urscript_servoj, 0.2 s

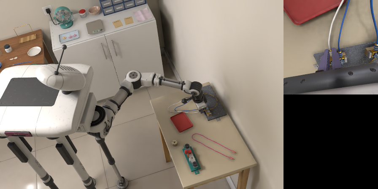R joints -70 94 96 83 -90 -78 -36, 781 295 42, 12 6 -99, -38 92 1, 8. Torso joints 596. Base. Camera 810 -920 1623, -20 64 -75, 98 12 -16
servoj([-1.2220, 1.6394, 1.6823, 1.4512, -1.5664, -1.3619, -0.6268])
rq_move(237)
set_torso([0.596])
set_base([0.000, 0.000, 0.0000])

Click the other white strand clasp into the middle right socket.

servoj([-1.2120, 1.6355, 1.6820, 1.4332, -1.5642, -1.3615, -0.6200])
rq_move(255)
